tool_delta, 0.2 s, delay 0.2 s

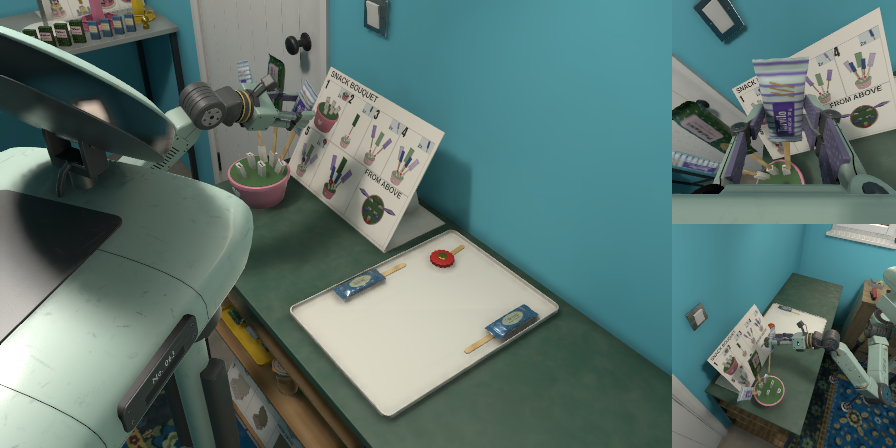R -80 625 1222, 68 34 64, 47 47 -75, 50. Base. Camera 923, 0 61 79, 100 0 0

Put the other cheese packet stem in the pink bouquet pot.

R492485506501505495491 B500500500
